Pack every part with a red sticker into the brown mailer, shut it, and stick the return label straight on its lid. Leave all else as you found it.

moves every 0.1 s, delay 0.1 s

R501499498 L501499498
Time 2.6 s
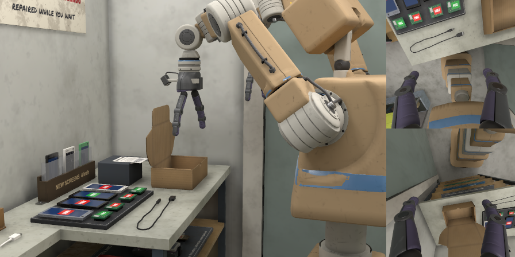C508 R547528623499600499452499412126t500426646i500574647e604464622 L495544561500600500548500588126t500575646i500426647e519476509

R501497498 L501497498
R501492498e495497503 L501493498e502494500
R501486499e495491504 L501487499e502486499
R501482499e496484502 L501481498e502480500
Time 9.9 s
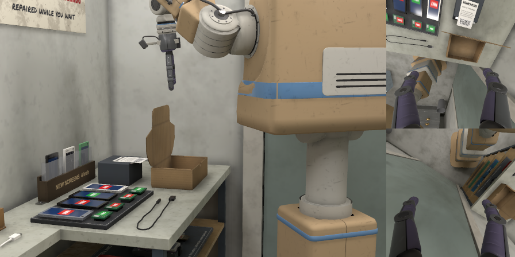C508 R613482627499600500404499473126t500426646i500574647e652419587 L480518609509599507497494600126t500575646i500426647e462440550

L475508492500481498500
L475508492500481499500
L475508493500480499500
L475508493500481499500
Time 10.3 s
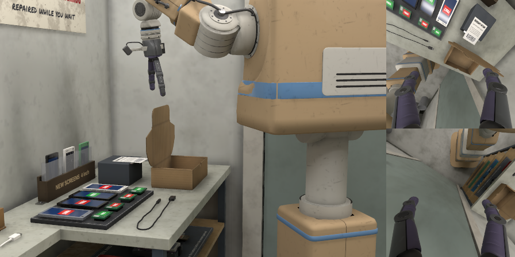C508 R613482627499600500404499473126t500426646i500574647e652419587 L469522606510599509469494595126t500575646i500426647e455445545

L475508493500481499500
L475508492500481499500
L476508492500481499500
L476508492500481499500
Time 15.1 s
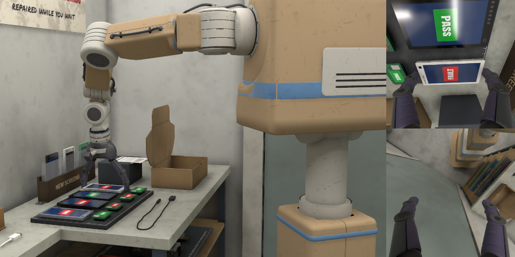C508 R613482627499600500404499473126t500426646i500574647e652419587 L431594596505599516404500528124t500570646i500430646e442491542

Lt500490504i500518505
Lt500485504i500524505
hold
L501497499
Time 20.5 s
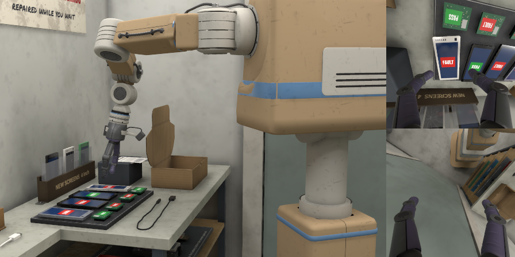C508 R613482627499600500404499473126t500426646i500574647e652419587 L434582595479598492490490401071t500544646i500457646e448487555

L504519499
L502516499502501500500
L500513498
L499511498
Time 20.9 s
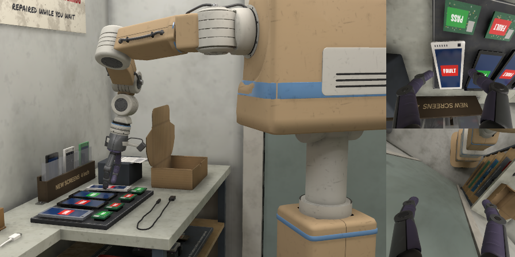C508 R613482627499600500404499473126t500426646i500574647e652419587 L434591595479598495490492401071t500544646i500457646e448492555

L500506499
hold
hold
Lt500494500i500505501
Lt500489500
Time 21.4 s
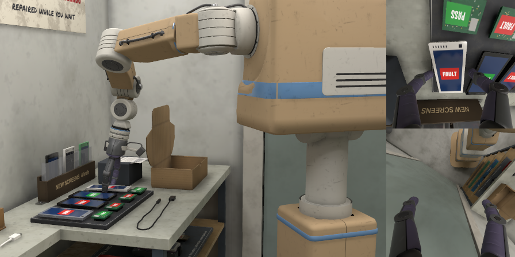C508 R613482627499600500404499473126t500426646i500574647e652419587 L434594595479598495490493401070t500544646i500457646e448494555

Lt500494500i500505500
Lt500495500i500505500
hold
Li500505500
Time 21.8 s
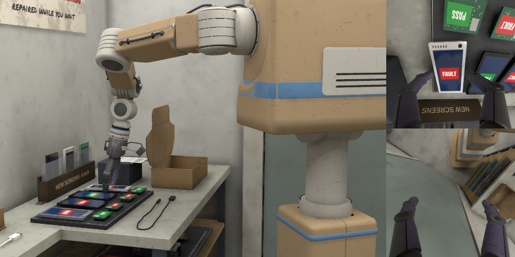C508 R613482627499600500404499473126t500426646i500574647e652419587 L434593595479598495490493401060t500535646i500459647e448494555

Lt500497499
Lt500492498i500513498
Lt500487497i500521497
Li500523496
Lt500488498i500524496
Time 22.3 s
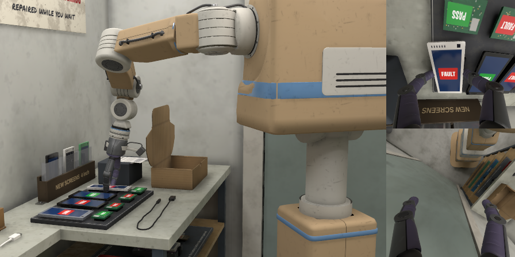C508 R613482627499600500404499473126t500426646i500574647e652419587 L434593595480598495490493401056t500532646i500459647e448494555

hold
L501497497i500523496
L501488497
L502477497
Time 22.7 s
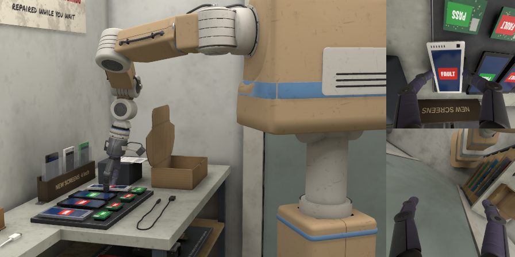C508 R613482627499600500404499473126t500426646i500574647e652419587 L434593595480598495490493401055t500531646i500459647e448494555

L507470497500502500500t500490498i500520497
L514469495500505500500i500519497
L527477488500510500500
L539486483500515499500t500490497i500518497e494490490
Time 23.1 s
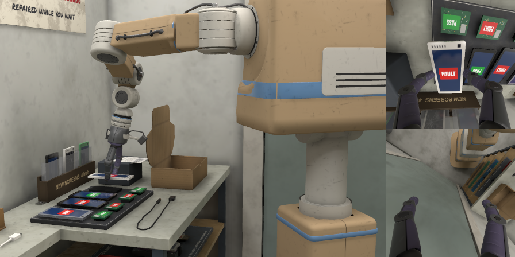C508 R613482627499600500404499473126t500426646i500574647e652419587 L436585594479598496487493401055t500532646i500461647e445488551

L545491480500518499500e497490495
L548492479500519499500e500491500
L550493478500520498500i500519497e502493504
L548494480500520498500t500488497i500521496e504495508
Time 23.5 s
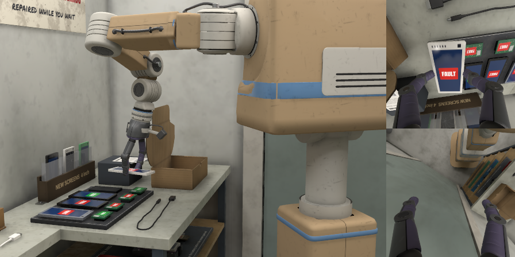C508 R613482627499600500404499473126t500426646i500574647e652419587 L454578586480598502462494408055t500532646i500461647e444484547

L545494486500519498500e508494515
L541494494500519498500e512491521
L536495508500519499500
L530495521500519499500
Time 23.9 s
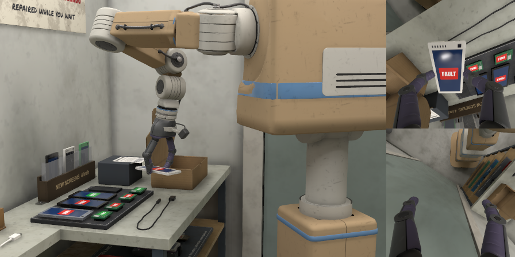C508 R613482627499600500404499473126t500426646i500574647e652419587 L473576581483598509437496423055t500532646i500461646e447480553

L521496535500518498500
L514497547500517498500
L509498553501516499500i500519497
L507498554501515499500
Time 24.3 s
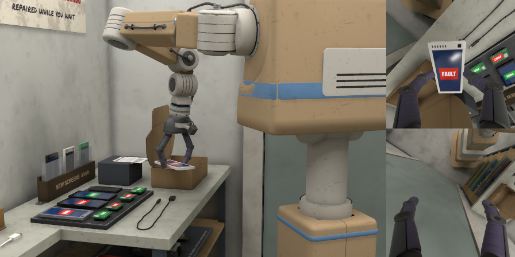C508 R613482627499600500404499473126t500426646i500574647e652419587 L482575592487598512420497440055t500532646i500461646e453480562

L505498553501514499500
L505498553501514499500
L505498551502514499500
L504499545502512499500
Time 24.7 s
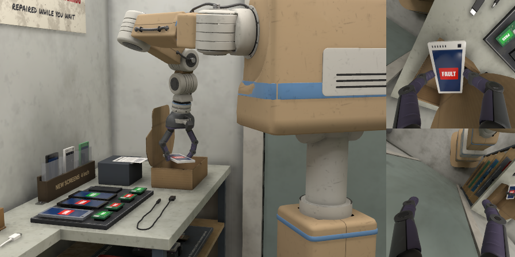C508 R613482627499600500404499473126t500426646i500574647e652419587 L485575619492599514408499461055t500532646i500461646e462481572

L503502533501509500500
L501505521501506500500
L500503509
hold
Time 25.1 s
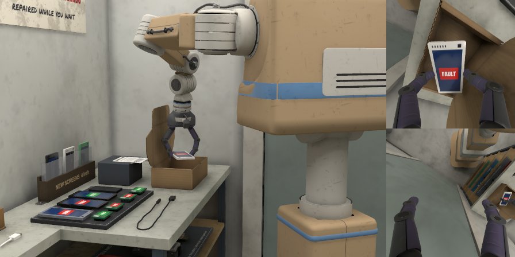C508 R613482627499600500404499473126t500426646i500574647e652419587 L486577635496599516403500475055t500532646i500461646e471483578

L500499499501500501500
hold
hold
hold
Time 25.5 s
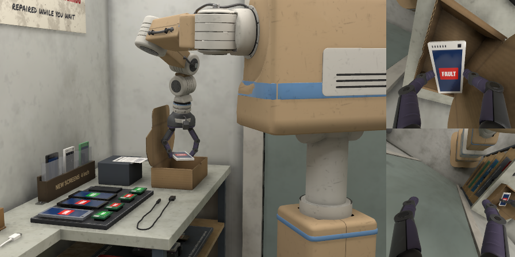C508 R613482627499600500404499473126t500426646i500574647e652419587 L486577636495598517403500476055t500532646i500461646e471483579

hold
hold
L500499497
hold
hold
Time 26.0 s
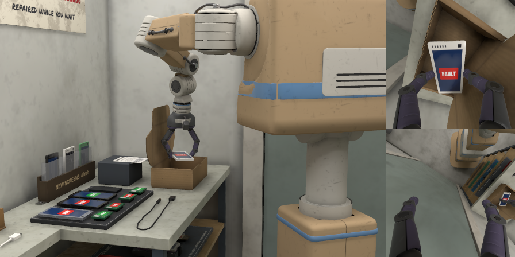C508 R613482627499600500404499473126t500426646i500574647e652419587 L486577635495598517403500476055t500532646i500461646e471483579

hold
L500507498
L500517498
L500525498
L501529498
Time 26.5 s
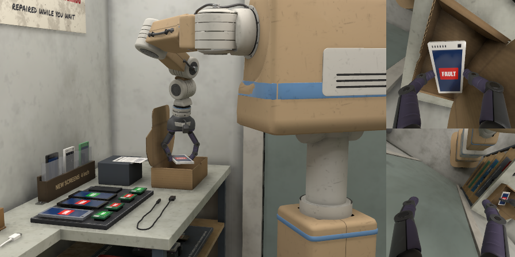C508 R613482627499600500404499473126t500426646i500574647e652419587 L486580635495598517403500476055t500532646i500461646e472486579

L501526498
L501520498
L500515498
L500511499
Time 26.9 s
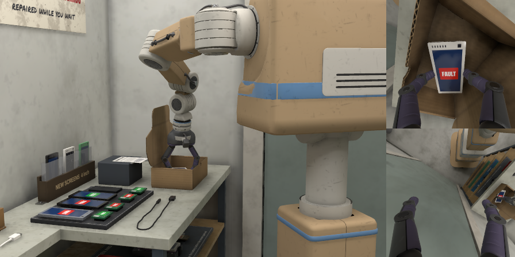C508 R613482627499600500404499473126t500426646i500574647e652419587 L486593635495598517403500476055t500532646i500461646e474494580

L501506499
hold
hold
Lt500494499i500510499
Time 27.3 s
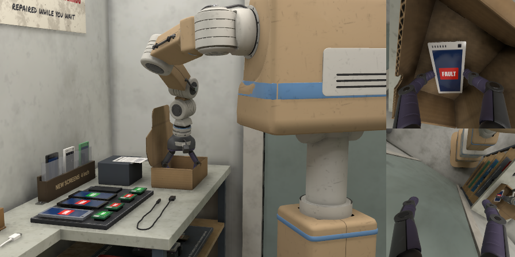C508 R613482627499600500404499473126t500426646i500574647e652419587 L486596635495598517403500476055t500532646i500461646e475496580

L500500498500500500500t500499500i500501500
Lt500502500i500498500
Lt500504500i500496500
Lt500510500i500492500
Lt500511500i500491501
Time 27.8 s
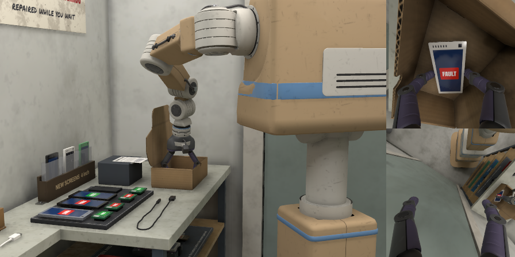C508 R613482627499600500404499473126t500426646i500574647e652419587 L486596635496598517403500476058t500535646i500460646e475496580

Lt500510500i500490501
Lt500503500i500491501
L501493498t500499500i500492500e503494503
L501482498
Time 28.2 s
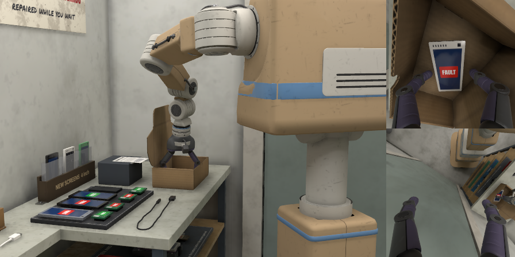C508 R613482627499600500404499473126t500426646i500574647e652419587 L486596635496598517403500476075t500546646i500455647e475496580

L501470499i500502500
L501462498t500499500i500507500
L498463490500499500500
L496470475499498500500
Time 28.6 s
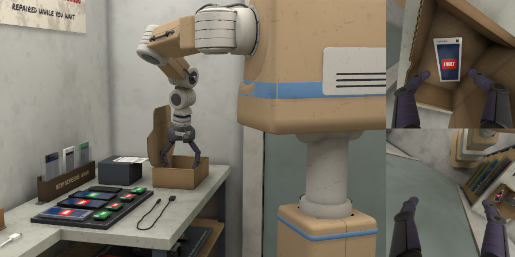C508 R613482627499600500404499473126t500426646i500574647e652419587 L486585635495598518403500476076t500544646i500452647e472488579

L492481461499497500500i500502500
L490491451499496499500e470490474
L489496445499495499500
L489497444499494499500
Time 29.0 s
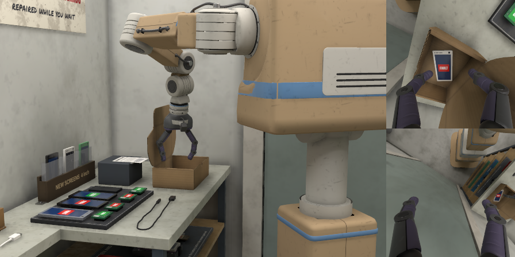C508 R613482627499600500404499473126t500426646i500574647e652419587 L483577621495598517404500472072t500544646i500456647e460481570

L488497446499494500500
L485497446499493500500
L480498447499491499500
L476499451499489499500
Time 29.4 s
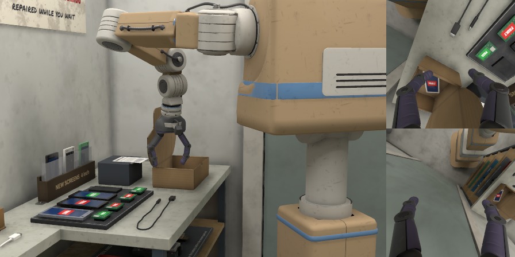C508 R613482627499600500404499473126t500426646i500574647e652419587 L478576597494598516407500463072t500544646i500456647e447481554

L471499453498487499500
L467499457498485499500
L463500460498483500500
L460500463499482500500
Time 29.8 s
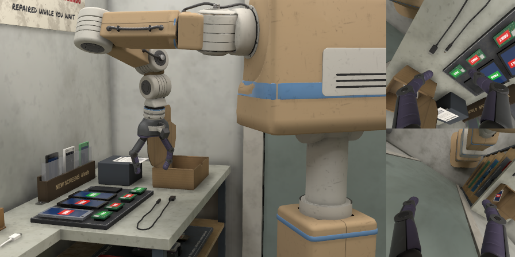C508 R613482627499600500404499473126t500426646i500574647e652419587 L465576577493599514416502446072t500544646i500456647e439483532

L459500465499482500500
L459500465499482500500
L459500465498482499500
L459499465499482499500
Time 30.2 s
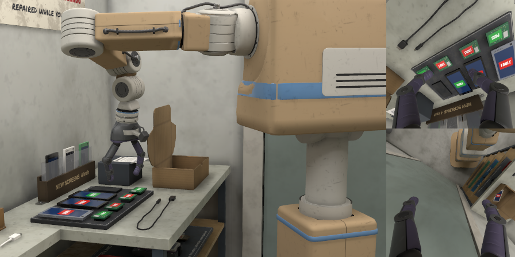C508 R613482627499600500404499473126t500426646i500574647e652419587 L447576561491599510434501425072t500544646i500456647e437486509

L459500464499482500500
L459500465499482500500
L460501466498482500500
L464504469499484500500
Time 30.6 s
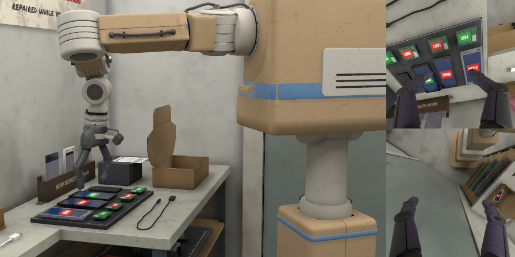C508 R613482627499600500404499473126t500426646i500574647e652419587 L429577546491599506456501410072t500544646i500456647e441488493

L473509476499488501500
L485514486499493501500
L494513494
L499506499500499501500
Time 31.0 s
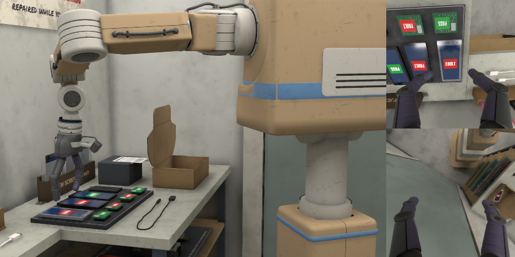C508 R613482627499600500404499473126t500426646i500574647e652419587 L417582536491600503473500404072t500544646i500456647e442488490

hold
hold
hold
hold
